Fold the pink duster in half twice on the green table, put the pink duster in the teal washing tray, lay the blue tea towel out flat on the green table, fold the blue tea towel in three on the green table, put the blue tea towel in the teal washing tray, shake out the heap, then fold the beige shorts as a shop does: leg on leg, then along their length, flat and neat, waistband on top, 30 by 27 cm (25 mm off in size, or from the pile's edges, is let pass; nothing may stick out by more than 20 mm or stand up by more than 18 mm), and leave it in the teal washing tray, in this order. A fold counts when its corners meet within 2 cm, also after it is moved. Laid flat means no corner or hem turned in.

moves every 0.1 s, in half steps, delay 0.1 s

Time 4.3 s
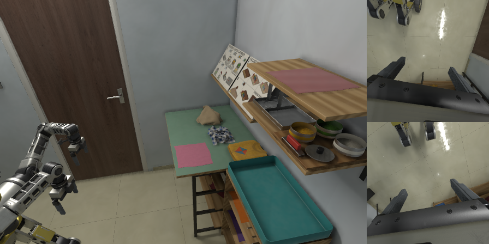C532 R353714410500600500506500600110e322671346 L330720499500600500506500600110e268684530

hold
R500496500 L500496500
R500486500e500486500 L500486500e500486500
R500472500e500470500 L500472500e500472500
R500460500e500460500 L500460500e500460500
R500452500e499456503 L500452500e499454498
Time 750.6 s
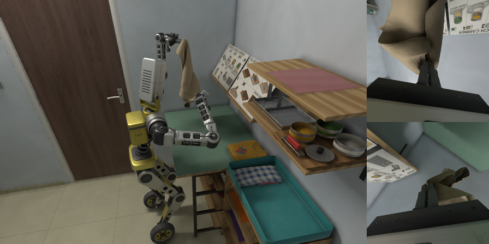C532 R531670606519529594437577489004e534688492 L501582644586512451551476583003e449646662

R512458458479516483500 L512552517506498499500
R513454459482516479500 L512554512510500498500
R513448459484516479500 L511556510511502500500
R512444458483516477500 L513558510511502500500
R510438458485516476500 L515562509511502500500e473550518
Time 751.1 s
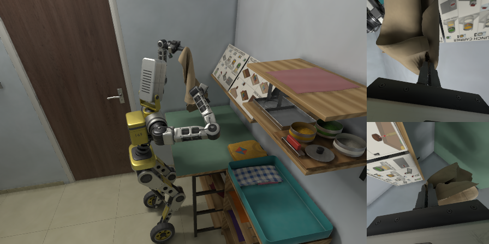C532 R534657595540540583450585483004e534671489 L504597648587515452550470581003e447659668

R510434458485516476500 L514566507511502500500e470550517
R508430459485516476500 L512568508513502499500
R509426461485514476500 L511568506513502499500
R508426464485514476500 L508568503511502500500
R506426465485516476500 L505568502513504499500
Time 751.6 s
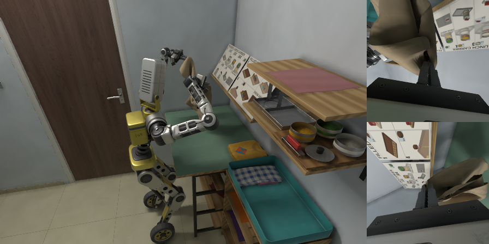C532 R537639583560539570468592477004e530654487 L508616650586519453551461577003e440673672

R506424465485516476500 L502568499516506497500
R507422466486514473500e466436491 L501570493520508496500
R506420469486514473500e463438490 L502570488522510495500
R505418467487514475500 L502570484522512495500
R504416470487514475500 L503572481522510495500
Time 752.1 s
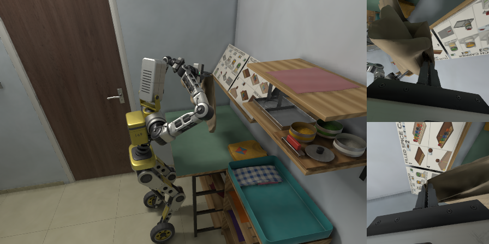C532 R539617574577531555486593467004e521638486 L508635648584524451554447566003e429684674

R503416472487514475500 L504572479522510495500
R500422476488512477500 L502566480520510496500
R500432480489510479500 L503558481516508497500
R500446485493508483500 L502546484513506499500
R500462489495506489500 L502532488508504499500
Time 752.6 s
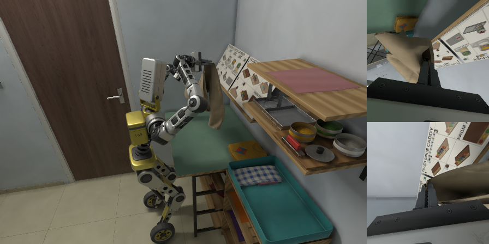C532 R539597568588520543501590457004e513627488 L509653643581530449556434550003e422694673

R500480496497504493500 L501516493
hold
hold
R499500498
hold
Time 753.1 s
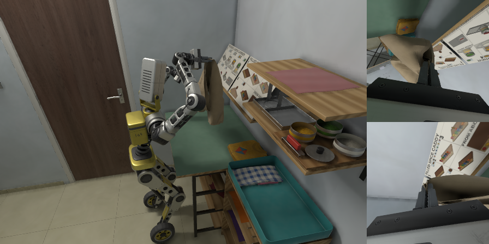C532 R539593567590517540503589455004e511625489 L510656641580531449557433548003e422697672

hold
L500506500504500498540
L498512501507502497540
L495512504512506493535
L491510508515506489520
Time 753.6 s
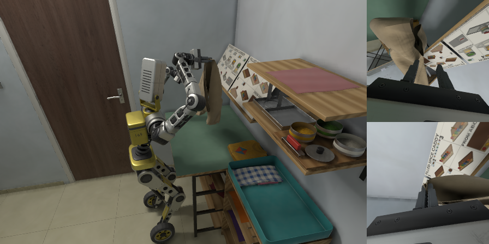C532 R539593566590517540503589455004e511625489 L509657641580531449556430545053e422698672

L485508511519506488500
L482508508520508487507
L483508505520508487500
L486510502518506486503
L487512499517504484500
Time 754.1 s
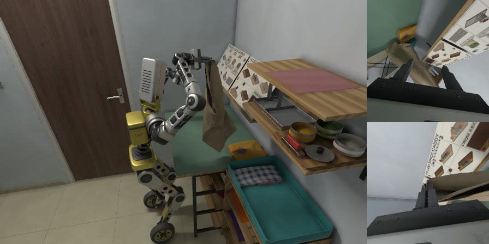C532 R539593566590517540503589455004e511625489 L505660644581530449549417528074e423704670

L488516498518504481503
L488518498518504481500
L488520497516504482500
L489518496514504483500
L491516495513504485503
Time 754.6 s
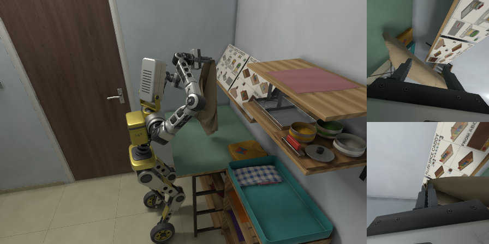C532 R539593567590517540503589455004e511625489 L502664643583524450534407512077e424715665

L492514497510502489500
L495510498508502492500
L497506499
L499502498
hold
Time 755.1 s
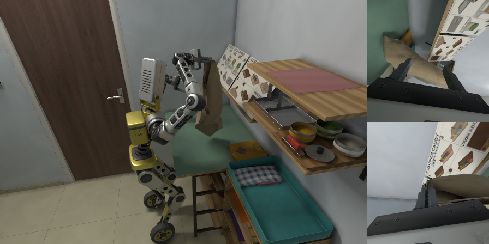C532 R539593567590517540503589455004e511625489 L500667642584521450527404504080e425721661

hold
hold
hold
hold
L498498501
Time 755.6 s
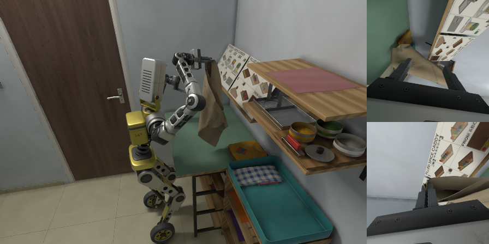C532 R539593566590517540503589455004e511625489 L500667642584521450527404504080e425721661

hold
hold
hold
hold
hold
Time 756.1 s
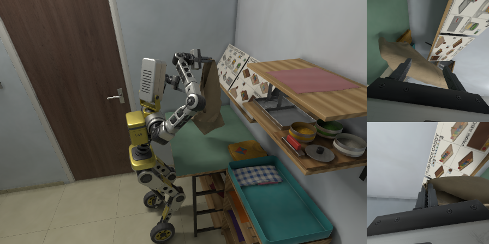C532 R539593567590517540503589455004e511625489 L500667642584521450527404504080e425721661

hold
hold
hold
hold
hold
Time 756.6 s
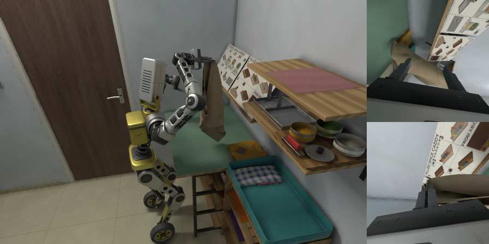C532 R539593566590517540503589455004e511625489 L500667642584521450527404504080e425721661

hold
hold
hold
hold
hold
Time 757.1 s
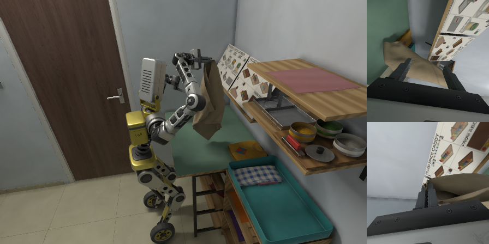C532 R539593566590517540503589455004e511625489 L500667642584521450527404504080e425721661

hold
hold
hold
hold
hold
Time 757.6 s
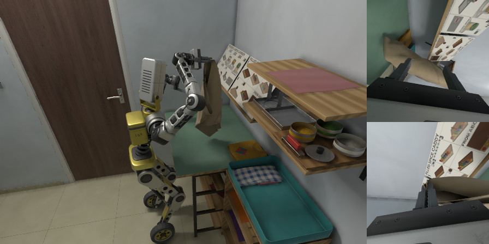C532 R539593566590517540503589455004e511625489 L500667642584521450527404504080e425721661

hold
hold
hold
hold
hold
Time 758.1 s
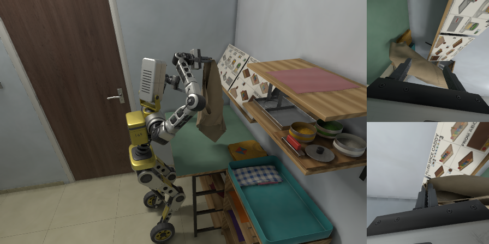C532 R539593566590517540503589455004e511625489 L500667642584521450527404504080e425721661

hold
hold
hold
hold
hold
